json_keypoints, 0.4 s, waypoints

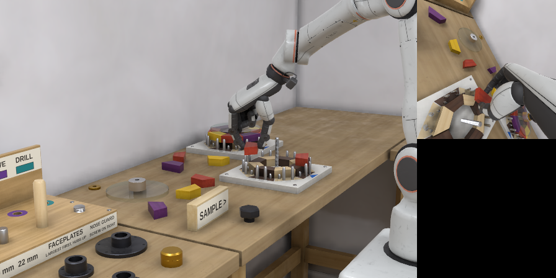R 586 -218 94, 3 -23 -97, 92 40 -6, 14, tips 21 43 176, 22 93 178, 9 64 89, -14 61 80, -31 59 72. Base. Camera -227 1308 503, 52 -83 -22, -85 -53 -1
{"arm": {"points": [581.6, -190.5, 210.8, 570.1, -224.8, 95.1, 601.5, -211.3, 93.0], "thumb": [21.4, 43.0, 176.2], "index": [21.8, 92.9, 178.0], "middle": [9.5, 64.2, 89.0], "ring": [-14.2, 61.3, 79.6], "little": [-31.2, 59.5, 72.3]}, "base": [0.0, 0.0, 0.000]}

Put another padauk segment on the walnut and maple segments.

{"arm": {"points": [576.5, -190.8, 204.0, 576.3, -222.0, 87.7, 594.8, -214.2, 87.3], "thumb": [22.7, 55.6, 172.7], "index": [23.7, 79.0, 174.5], "middle": [9.5, 64.3, 88.9], "ring": [-14.4, 61.6, 79.3], "little": [-30.6, 59.4, 72.3]}, "base": [-0.1, -0.2, 0.000]}
